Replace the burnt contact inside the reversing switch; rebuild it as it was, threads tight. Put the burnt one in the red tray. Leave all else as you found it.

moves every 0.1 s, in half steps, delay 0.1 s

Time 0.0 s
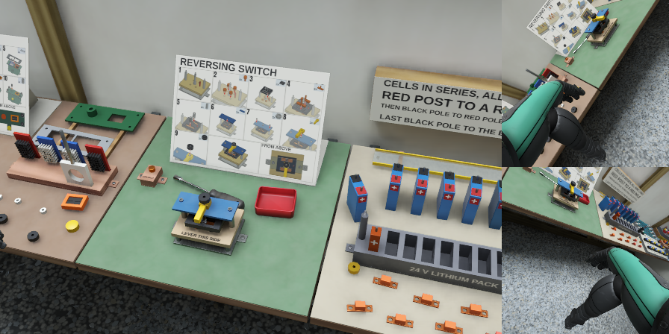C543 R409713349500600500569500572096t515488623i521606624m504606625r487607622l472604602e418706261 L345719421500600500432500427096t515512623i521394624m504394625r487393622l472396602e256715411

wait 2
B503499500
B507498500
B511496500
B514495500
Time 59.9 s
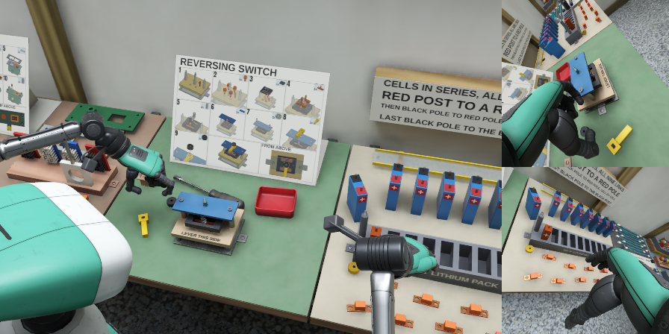C543 R553713396500600499568500573096t515488623i521606624m504606625r487607622l472604602e525704304 L426738481500600500402500519029t516483608i516422610m506457574r490460566l478461560e326693454

L557494485502572500500t501490500i501511500e589462553
L557494485502572500500t500494500e594466546
L557496485500572500500t500496500i501505500e605478541
L557492487500572500500t500503500i501503500e610482534
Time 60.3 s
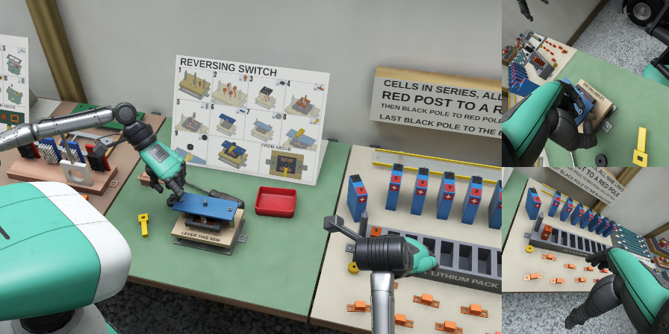C543 R553713396500600499568501573096t515488623i521606624m504606625r487607622l472604602e525703304 L437736478500600500424500566011t517471607i517434608m506457574r490460566l478461560e344686464

L557492487500572498500t500502500i500502500e610482524
L555492485502572498500t500499500
L556494483502572500500t500500499i500502499
L557494483502572500500t500496498i501505498m500500498r500500498l501500498
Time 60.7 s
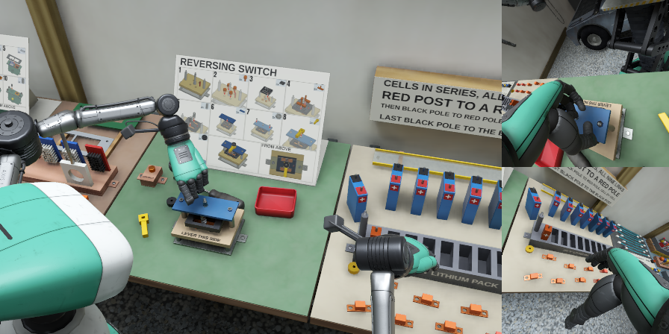C543 R553713397500600499568500573096t515488623i521606624m504606625r487607622l472604602e525704304 L449735475500600500467500594010t517472607i518436608m506457574r490460566l478461560e367683470

L557496485500572500500t500499499i500501499m500499500r500499500l501500500e618494487
L557494485500572500500t500496499i500503499m500500499r500500499l500500499
L557492485502572500500t500500501i499498501m500500501r500500501l500500501
L555494485502572500500
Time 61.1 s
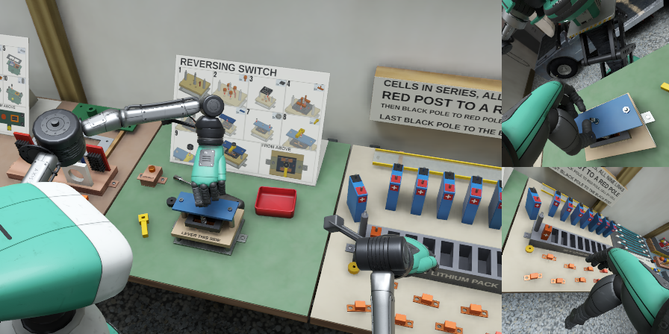C543 R553713397500600499568500573096t515488623i521606624m504606625r487607622l472604602e525703304 L460734471500600499519501598006t517469605i518439607m506456573r490460565l479461559e391682468

L543498487502570500500e592494456
L532504491502562498500e572482459
L525524494502538498500e552490468
L521542495e536510480
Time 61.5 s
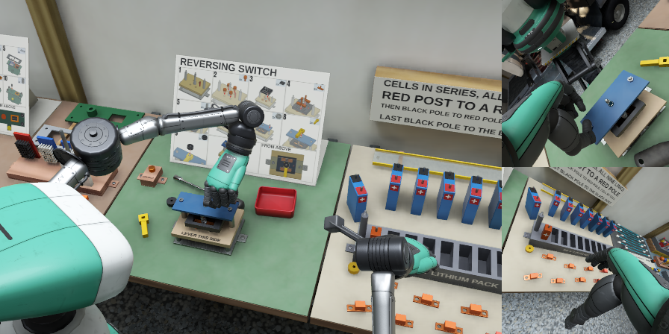C543 R553713396500600499568501573096t515488623i521606624m504606625r487607622l472604602e525704304 L469733469500600500559501581007t517469606i518437608m506457574r490460566l479461560e411681460

L512544498
L506534499500500500500
L500516500
hold
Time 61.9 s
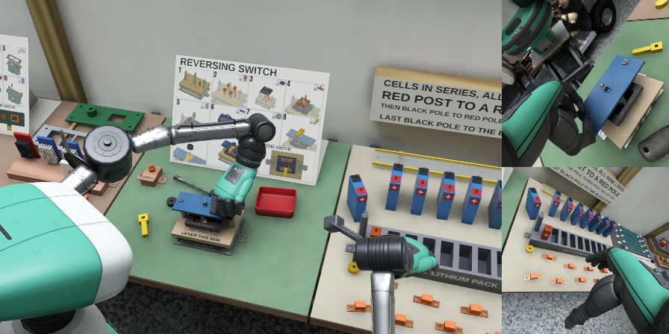C543 R553713396500600499568501573096t515488623i521606624m504606625r487607622l472604602e525703304 L473742468500600500567500574007t517469606i518437608m506457574r490460566l479461560e416684457

hold
L500500500i500499501
Lt500497500i500502501
Lt500495500i500504500
Li500505500
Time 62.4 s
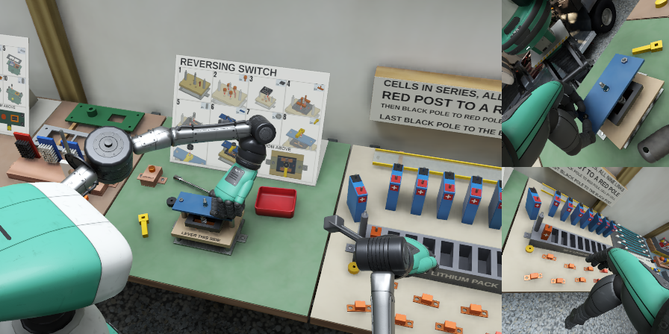C543 R553713396500600499568501573096t515488623i521606624m504606625r487607622l472604602e525703304 L473742468500600500567500574007t517469606i518438608m506457574r490460566l479461560e416684457

Lt500497500i501505500
Lt500503500i500505500
Li500505500
Lt500501499i500501500
